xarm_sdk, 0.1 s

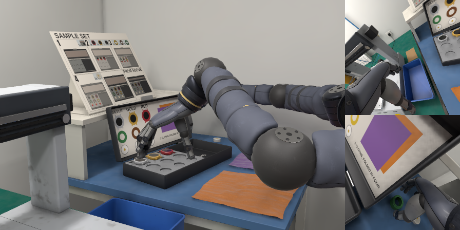R 509 -747 41, 8 -2 -100, 98 -20 9, 58, tips 15 10 124, 24 83 125, 6 83 126, -10 40 66, -21 39 60. L 572 -88 165, 0 0 -100, -97 26 0, 96, tips 15 12 123, 21 -106 124, 4 -106 125, -13 -107 122, -28 -104 102. Base. Camera 584 754 432, -3 -98 -20, -100 3 0
right.set_servo_cartesian([508.6, -747.1, 41.2, 175.0, 0.1, 78.4])
right.set_gripper_position(510)
right.move_thumb(14.7, 10.4, 124.5)
right.move_index(23.8, 83.3, 125.4)
right.move_middle(6.3, 82.7, 125.6)
right.move_ring(-9.8, 40.3, 66.0)
right.move_little(-21.4, 38.8, 59.6)
left.set_servo_cartesian([572.1, -87.7, 165.4, 179.8, 0.0, -104.9])
left.set_gripper_position(850)
left.move_thumb(15.1, 12.0, 123.1)
left.move_index(21.1, -105.7, 124.2)
left.move_middle(4.0, -106.2, 125.3)
left.move_ring(-12.5, -106.9, 121.5)
left.move_little(-28.1, -104.4, 102.2)
base.move(0.0, 0.0, 0.0)

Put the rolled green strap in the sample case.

right.set_servo_cartesian([507.8, -746.3, 29.8, 175.0, 0.0, 78.4])
right.set_gripper_position(498)
right.move_thumb(14.7, 10.8, 124.5)
right.move_index(23.7, 83.1, 125.4)
right.move_middle(6.3, 81.7, 125.6)
right.move_ring(-9.8, 40.6, 65.6)
right.move_little(-21.2, 38.8, 59.7)
left.set_servo_cartesian([572.1, -87.5, 165.4, 179.8, 0.0, -104.9])
